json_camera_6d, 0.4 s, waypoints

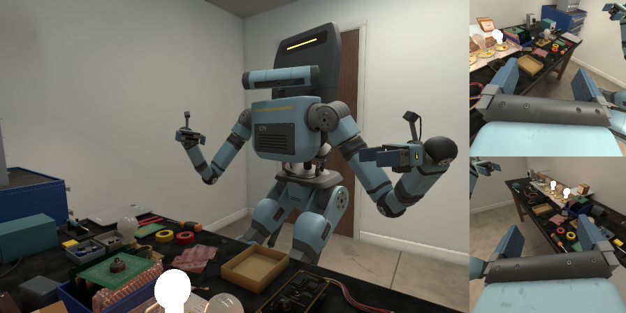R -185 -76 1122, 35 18 -92, -92 -12 -38, 94. L 370 2 702, -99 10 7, 6 -10 99, 94. Camera 379, -3 -99 -13
{"right": {"position": [-0.185, -0.076, 1.122], "rotation": [0.184, -0.975, -0.124, -0.918, -0.125, -0.377], "gripper": 0.094}, "left": {"position": [0.370, 0.002, 0.702], "rotation": [-0.103, -0.990, -0.096, 0.055, -0.102, 0.993], "gripper": 0.094}}

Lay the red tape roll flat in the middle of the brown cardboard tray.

{"right": {"position": [-0.188, -0.171, 1.110], "rotation": [0.184, -0.975, -0.124, -0.918, -0.125, -0.377], "gripper": 0.094}, "left": {"position": [0.367, -0.092, 0.690], "rotation": [-0.103, -0.990, -0.095, 0.056, -0.101, 0.993], "gripper": 0.094}}
